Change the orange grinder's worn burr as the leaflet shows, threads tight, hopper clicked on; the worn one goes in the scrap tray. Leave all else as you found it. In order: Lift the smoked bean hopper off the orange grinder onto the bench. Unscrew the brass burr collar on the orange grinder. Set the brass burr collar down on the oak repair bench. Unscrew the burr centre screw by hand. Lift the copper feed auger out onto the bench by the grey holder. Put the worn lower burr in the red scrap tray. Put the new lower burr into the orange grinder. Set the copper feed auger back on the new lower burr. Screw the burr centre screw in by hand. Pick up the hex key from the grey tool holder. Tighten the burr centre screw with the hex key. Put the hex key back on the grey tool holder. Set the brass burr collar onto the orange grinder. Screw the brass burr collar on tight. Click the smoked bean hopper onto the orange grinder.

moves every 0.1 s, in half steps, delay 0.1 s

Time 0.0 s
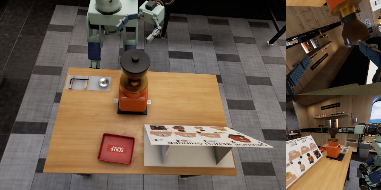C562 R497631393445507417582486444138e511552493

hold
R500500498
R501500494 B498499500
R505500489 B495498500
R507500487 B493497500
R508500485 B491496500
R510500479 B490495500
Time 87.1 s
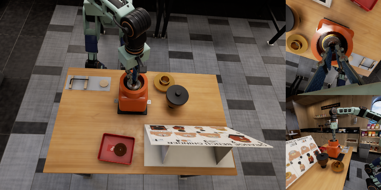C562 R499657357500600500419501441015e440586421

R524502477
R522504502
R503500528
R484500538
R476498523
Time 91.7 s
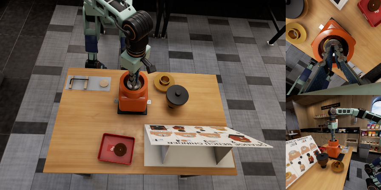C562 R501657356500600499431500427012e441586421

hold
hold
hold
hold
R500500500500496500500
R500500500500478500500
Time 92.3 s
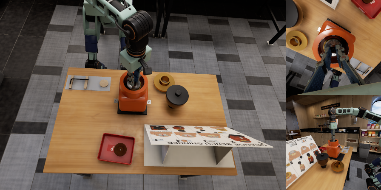C562 R501657356500600500429500430016e441586421

R500500500500462500500
R500500500500472500500e497510494
R500500500500490500500
hold
R500500500500500500484
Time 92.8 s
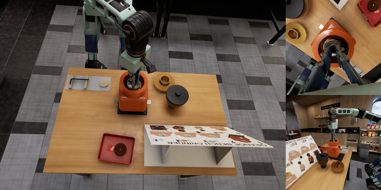C562 R501657356500600500443500418016e441587420

hold
hold
hold
R500502500500508500500
R500502500500546500500
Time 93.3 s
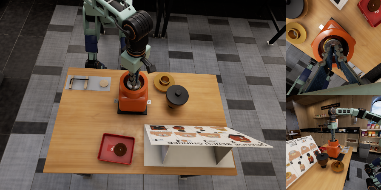C562 R501657356501600500441500419008e441587420

R500502500500586500500
R500502500500606500500e511484507
R500502500500604500510
R500502500500564500507
R500502500500524500500
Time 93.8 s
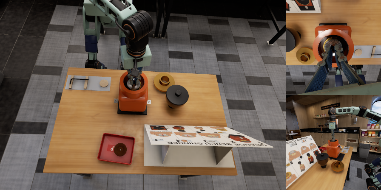C562 R501657356500600500402500482012e443584422

R500500500
hold
hold
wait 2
R494474503500498500500
R483452508500492500524e485482512
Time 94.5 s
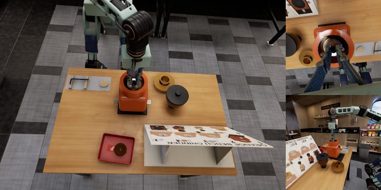C562 R501657356500600500401500485016e443583422

R452460519498480500500e454476521
R423486530500468500500e427476532
R410496538502464500500e418478539
R412498540502462500500e420482541
R414502538502462502500e424488542
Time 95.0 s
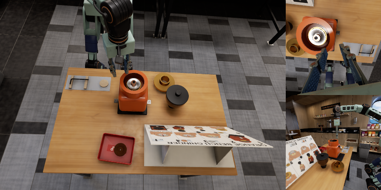C562 R484650363501600499407500462040e429577430

R414508538502462502500e428494542
R421518533502462500500e434502537
R427528532502462500500e437510533
R435538527502462502500e443518528
R440548525502462502500
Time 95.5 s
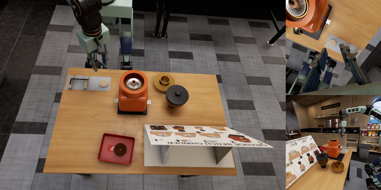C562 R462654373501600499427500431040e409576441

R444558524502462502500
R446566524502462500500
R450570521500462500500e452538517
R450572520500462500500e453542515
R452570521500462500500e458540517
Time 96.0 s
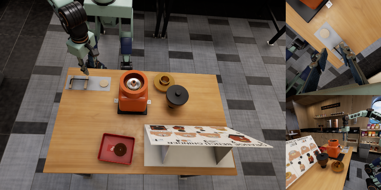C562 R448672379500600500457500410040e396583447

R452568521500464500500e462538518
R452570521500464500500e464540518
R452570521500464500500e466540518
R460556516500468502500e473534515
R467546514500474502500
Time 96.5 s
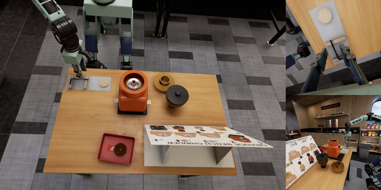C562 R435690385501600500490500401040e385594452

R483524508
R494508503500496500500
R500500500
hold
hold
hold
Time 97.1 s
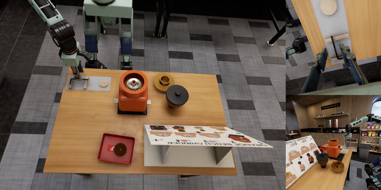C562 R432695386500600500499500400040e382598454

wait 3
R498522498500500500474
R496544496
R496550496
R498542496e497524490
R500524498e497518494
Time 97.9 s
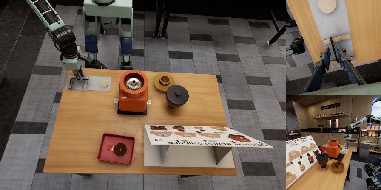C562 R431703386500600500499500400014e382603451

hold
R498502500500500500493
R498502500500500500493
R498502500500500500493
R500500500500500500493
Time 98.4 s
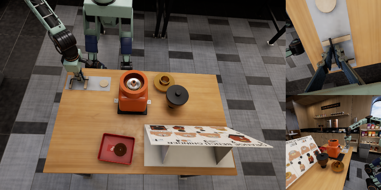C562 R431705385500600500499500400007e382604451

hold
hold
hold
hold
R500472500500502500500
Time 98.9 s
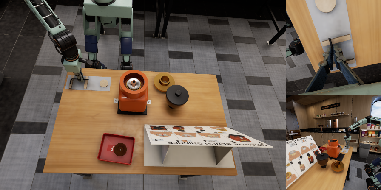C562 R431705385500600500499500400004e382604451

R504444498502504498500
R513424493509510491500e504480504
R523422487516516482500e507492493
R527430485518520480500e509502487
R529436485518522478500
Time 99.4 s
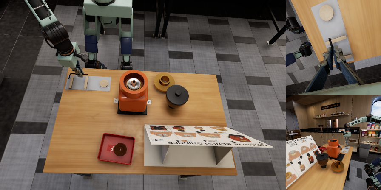C562 R434689383510599507490508401004e383599452

R529442485520522478500
R530442483520522476500
R532442482520522476500
R529442485518524478500e508514481
R529444485518522478500
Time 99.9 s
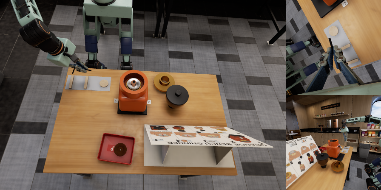C562 R443671378535591520472531409004e386602446

R528442483518522478500
R530442483520522476500
R531444485520522478500
R528444483518522478500
R530444483518522478500
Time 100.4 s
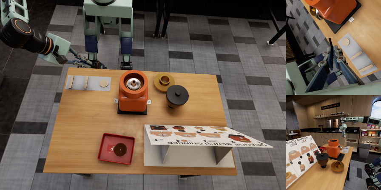C562 R450656374556579525464550422004e389603442

R532452480518522476500e505520487
R536458478520524476500e503526488
R538466478520524476500
R538472476518522476500
R539482474518522478500
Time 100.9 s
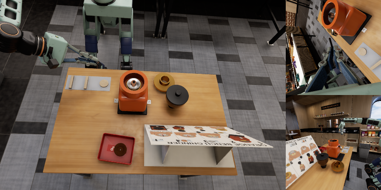C562 R460644368578558522463572442004e391609438

R543490473518522478500
R545496473518524478500
R545502471518524476500
R549506469518524476500
R551510466518524476500
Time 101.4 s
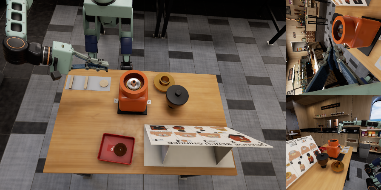C562 R472643360592537513470588464004e390617437

R551512468518524478500e494554499
R549514469518522478500e496554500
R549514467518522478500
R549516467518524478500
R549514469518524478500
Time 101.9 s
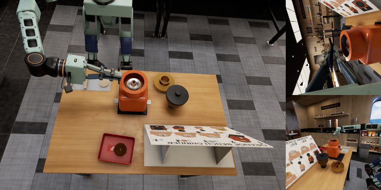C562 R486646351599516497484598485004e390630436

R549512469518524476500
R543512469516522478500
R537512474514518482500
R521506486507512491500
hold
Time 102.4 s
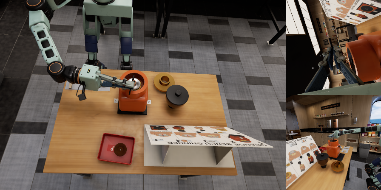C562 R496649344598501482499600500004e392640436

hold
R500500500
hold
hold
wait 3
R498508498
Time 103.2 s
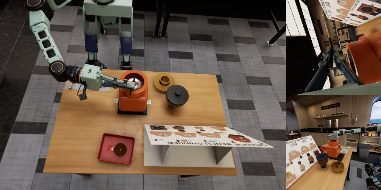C562 R496649343598501481499600500004e391641436

R496516496
R498514498
hold
hold
hold
hold
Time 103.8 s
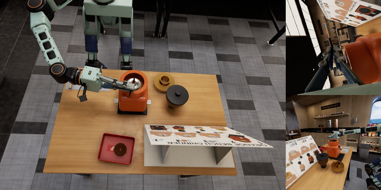C562 R496652343598501481499600499004e392642436

hold
hold
R500500498
R498502498
R498506500
R500510500
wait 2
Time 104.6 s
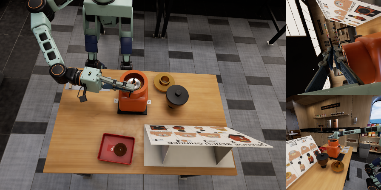C562 R496653343598500481499600500004e392643436

hold
R496500500500506500500
R494500503500512498500
R492500503500516498500
R492500503500516500500
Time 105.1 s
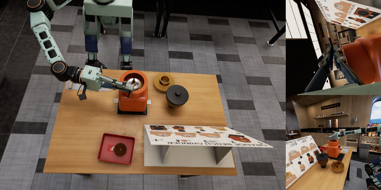C562 R495653343596500473500600500004e388645440

R490500505500518502500
R490500505500522500500
R488500505500524500500
R487500507500526500500
R487500509500526500500
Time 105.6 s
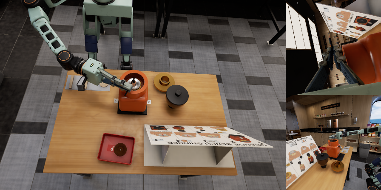C562 R493653345589500455500600500004e383646448

R487500509500526500500
R487500511500526500500
R487500511500526500500
R487500511500524500500
R489500513500526500500
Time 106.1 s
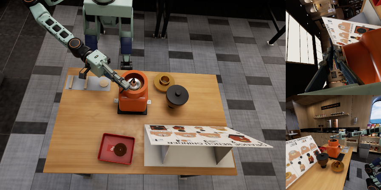C562 R491653347574500433499600499004e378650456

R489500513500526498500
R489500513500522498500
R491500511500514500500
hold
hold
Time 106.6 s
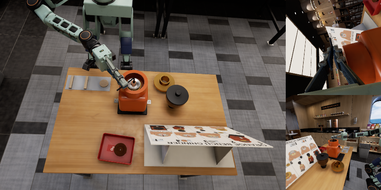C562 R489653349560500420499600500004e378656459

hold
R493500511500508500500
R492500515500518500500e500502498
R492500517500522500500e503492488
R494500515500520500500e502484484
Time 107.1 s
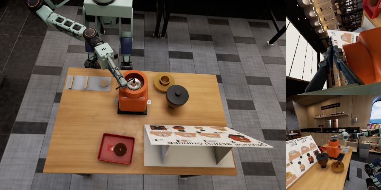C562 R488653350552500414499600499004e379657459

R494500517500522500500e506480477
R494500517500522500500e511478471
R496500519500522500500e514474464
R496500519500522500500e520474460
R498500518500522500500e525476455
